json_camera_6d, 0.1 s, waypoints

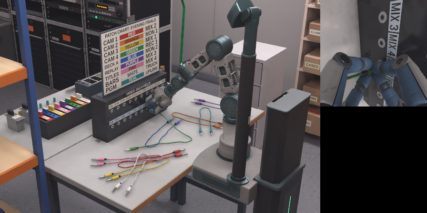R -43 5 2506, -54 48 69, 2 -81 59, 7, tips 0 -17 156, 9 0 153, 0 9 153, -19 0 157. Base. Camera 2016, 0 -90 -43
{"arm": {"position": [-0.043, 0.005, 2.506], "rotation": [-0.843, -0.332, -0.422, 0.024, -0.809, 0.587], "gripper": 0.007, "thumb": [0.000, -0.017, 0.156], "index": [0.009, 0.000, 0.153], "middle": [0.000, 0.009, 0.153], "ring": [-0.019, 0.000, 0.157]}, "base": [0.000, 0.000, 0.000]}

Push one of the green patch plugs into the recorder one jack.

{"arm": {"position": [-0.058, -0.003, 2.516], "rotation": [-0.836, -0.339, -0.432, 0.033, -0.816, 0.577], "gripper": 0.000, "thumb": [0.000, 0.004, 0.144], "index": [-0.014, 0.000, 0.136], "middle": [0.000, -0.014, 0.136], "ring": [0.014, 0.000, 0.135]}, "base": [0.000, 0.000, 0.000]}
